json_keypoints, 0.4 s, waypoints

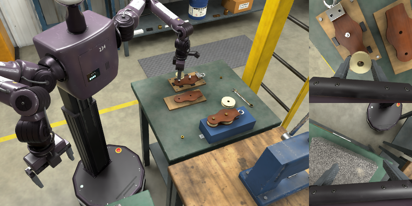R 331 -389 322, 0 0 -100, 0 100 0, 110. L 232 492 83, 0 0 -100, 46 -89 0, 50. Base. Camera 834 -521 1058, -43 55 -72, 79 61 0
{"right": {"points": [330.8, -389.3, 442.4, 330.5, -454.2, 322.3, 330.5, -324.2, 322.4]}, "left": {"points": [231.9, 492.8, 202.7, 248.2, 461.1, 82.8, 216.0, 523.6, 82.6]}, "base": [0.0, 0.0, 0.000]}

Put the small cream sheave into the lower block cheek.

{"right": {"points": [331.1, -389.1, 442.2, 331.0, -453.9, 322.2, 330.9, -323.9, 322.3]}, "left": {"points": [229.6, 494.3, 199.0, 243.7, 467.0, 79.2, 215.5, 520.7, 78.9]}}
